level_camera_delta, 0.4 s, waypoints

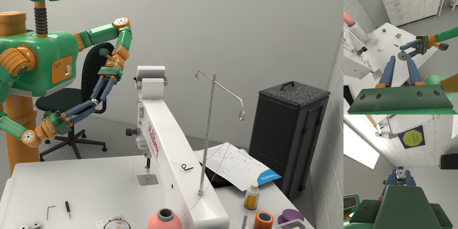R -256 473 1124, 83 -47 30, 31 84 44, 26. L -233 448 1156, -24 53 -81, -92 15 37, 31. Camera 1451, 3 39 92, 100 -7 0

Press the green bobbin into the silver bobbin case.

R500500500500500500474 L512501491500500500500
